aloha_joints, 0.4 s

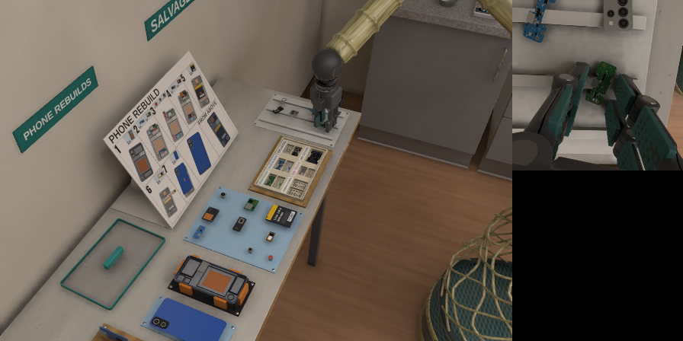R joints 127 26 41 99 -60 -68 -13, 756 -157 877, -6 -14 -99, -90 44 -1, 30. Torso joints 522. Base. Camera 719 1119 1904, 14 -70 -70, -98 -20 0
[2.209, 0.448, 0.722, 1.723, -1.049, -1.187, -0.233, 0.27, 0.522, 0.000, 0.000, 0.000]

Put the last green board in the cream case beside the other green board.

[2.209, 0.448, 0.722, 1.722, -1.049, -1.187, -0.234, 0.12, 0.522, 0.000, 0.000, 0.000]
